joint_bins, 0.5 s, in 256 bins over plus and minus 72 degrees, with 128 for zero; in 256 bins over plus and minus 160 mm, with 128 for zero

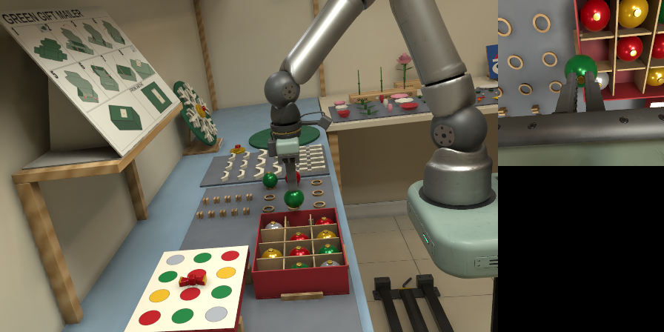R joints 49 17 63 125 -21 48 27, 420 43 144, 1 0 -100, 1 100 0, 9. Torso joints 470. Base. Camera 384 972 551, 13 -93 -35, -99 -8 -14

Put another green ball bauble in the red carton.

123 129 130 128 126 128 137 15 128 128 128 128
